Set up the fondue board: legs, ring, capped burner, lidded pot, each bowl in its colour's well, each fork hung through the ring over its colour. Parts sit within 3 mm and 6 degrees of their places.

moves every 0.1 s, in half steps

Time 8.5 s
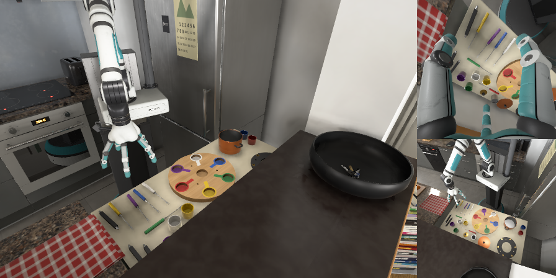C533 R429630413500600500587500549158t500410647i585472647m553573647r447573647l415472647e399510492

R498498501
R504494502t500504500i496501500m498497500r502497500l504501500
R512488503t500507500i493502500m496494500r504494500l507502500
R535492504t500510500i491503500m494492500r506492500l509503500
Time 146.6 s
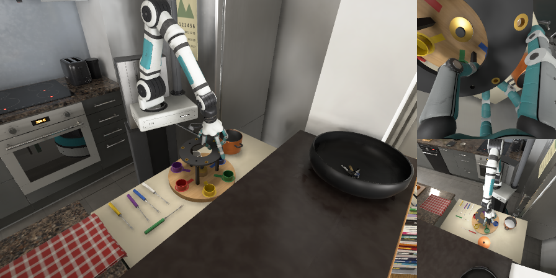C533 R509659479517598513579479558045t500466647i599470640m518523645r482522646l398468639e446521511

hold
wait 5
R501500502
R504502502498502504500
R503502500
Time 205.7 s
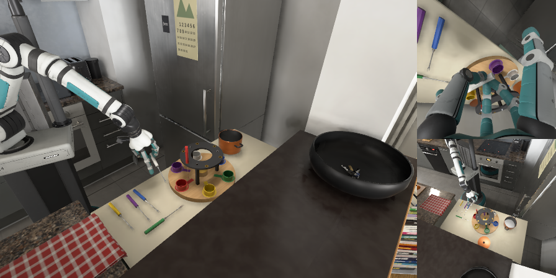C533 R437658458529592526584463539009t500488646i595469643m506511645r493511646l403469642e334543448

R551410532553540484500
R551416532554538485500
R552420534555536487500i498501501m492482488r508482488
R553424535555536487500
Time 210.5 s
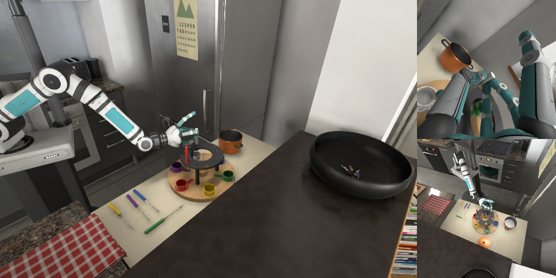C533 R484648488589505545545501411009t500487646i590470645m507510645r493510646l403469642e360569456

Rt500513492m497491495r502491495l499500499
R498496501t500499500m499500500r500499500l499500500
Rm501500500r500501500
Rm501500500r499501500
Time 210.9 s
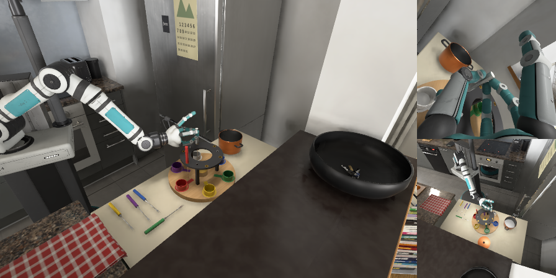C533 R484648488589505545545501411012t500485647i590470645m507511646r493511646l403469642e360569456

R497496500t500501499m501501499
Rt500499499i501500499r499501499
Rt500495499i503499499m504504500r496504500l499499499
R497494500t500491499i512496493m507509500r493508500l492497494
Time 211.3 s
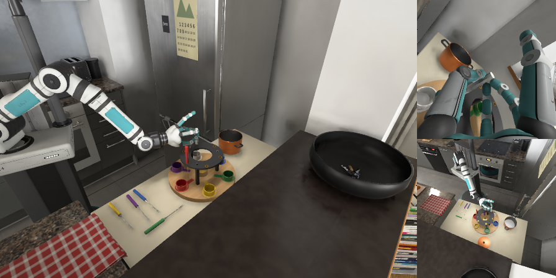C533 R484648488589505545545501411018t500482646i593470644m510513645r490514645l402468641e360569456

R497484500t500490500i516495490m507509501r493508501l490496492
R496470501501500502500t500494501i514496490l490497492
R493456498501500504500i511497491r498503501l492497493
R486450491502498509500i507498494m501501501l494498495
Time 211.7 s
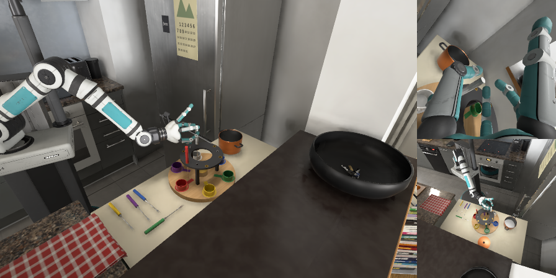C533 R484641487589507545545503411036t500474647i607465635m515521646r485520646l391464632e357565456

R464468475503496525500i507498494
R444490457504496542500i504499496
R430508445504502552500i503499497l499500499
R424520441502506556500
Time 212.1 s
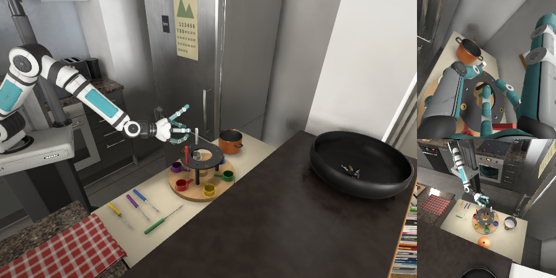C533 R471641478583533546541520411036t500474647i610465632m516521647r485521647l388463630e345552451

R422526441502510553500i502499497
R420532435501514552500i503499497
R417536435501518549500
R414540434502522546500
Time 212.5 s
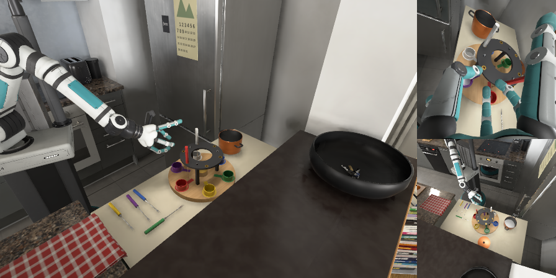C533 R453649463570561537520533408036t500474647i611464631m516521647r485521647l389464631e334544447

R413544435502522543500
R414544434504524542500i503499497
R415546436504524542500
R415548436504526542500
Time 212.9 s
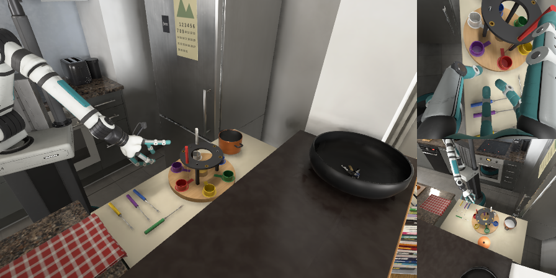C533 R434659448554580528492538408036t500474647i612464630m516521647r485521647l389464631e327540445

R415552436501528542500
R415552436498528541500
R416554437495530541500
R418556439492530540500
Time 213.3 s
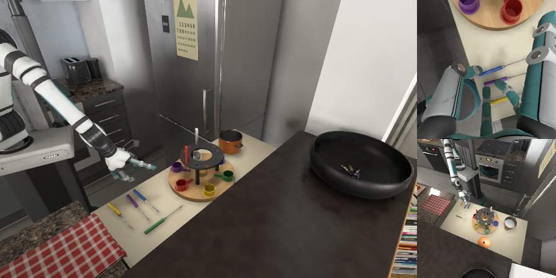C533 R415671434533593517461530413036t500474647i612464630m516521647r485521647l389464631e326540442

R418558439488530538500
R420562439485532536500
R427562445483528530500
R436560453483524525500
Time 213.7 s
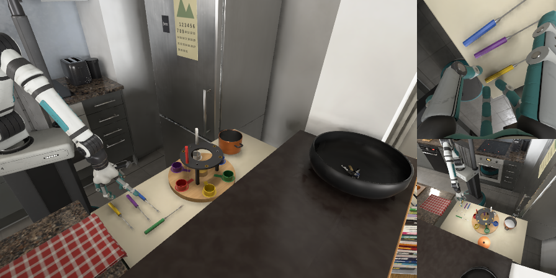C533 R399685421512599502438509422036t500474647i612464630m516521647r485521647l389464631e330542438

R452552468487518519500
R473538483492510513500
R487522492
hold
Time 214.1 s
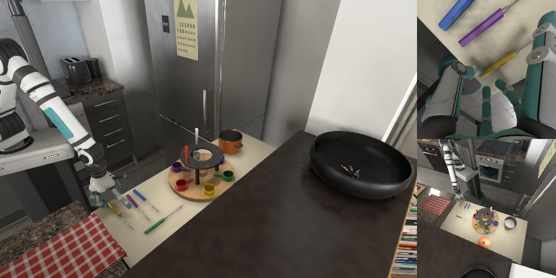C533 R394692417504600497432501426036t500474647i612464630m516521647r485521647l389464631e335546436

hold
hold
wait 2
R498500501t500501500i501499499
R500510500498500501500t500504500m498497500r502497500
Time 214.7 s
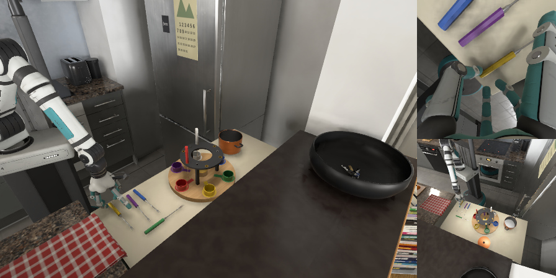C533 R394693417504600497432500426036t500474647i612464630m516521647r485521647l389464631e335546436

R500520497t500505500m497496500r503496500
R499526498t500506500i501500499m497496500r503496500
R499526498t500506500m497496500r503496500
R498520501t500506500m497496500r503496500
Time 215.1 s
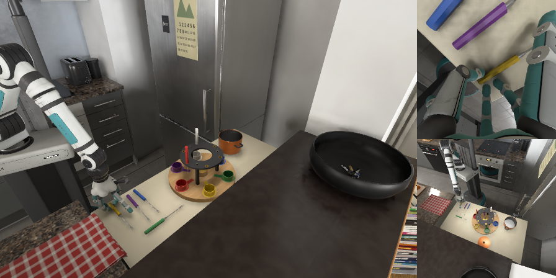C533 R394699416503600496432499426023t500482647i612464630m512517647r488516647l389464631e339549435

R498510501t500506500m497496500r503496500
Rt500505500m497495500r503496500
Rt500505500m497495500r503496500
R497504500t500501500m496495500r500499500
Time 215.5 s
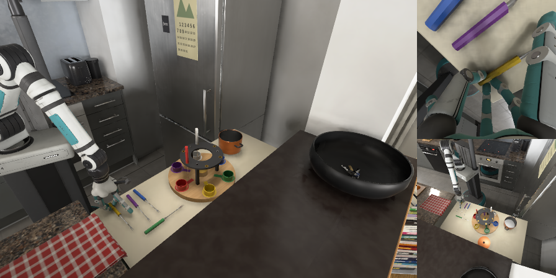C533 R394699417503600496432500426014t500486648i611464631m509513648r491513647l389464631e340550435

Rt500505497m497496497r503496498
Rt500514491i499500501m493490492r507490493l501500501
Rt500523485i496501504m489484487r512484488l504501503
R497498500t500524484i493502506m489483487r511483487l507502506
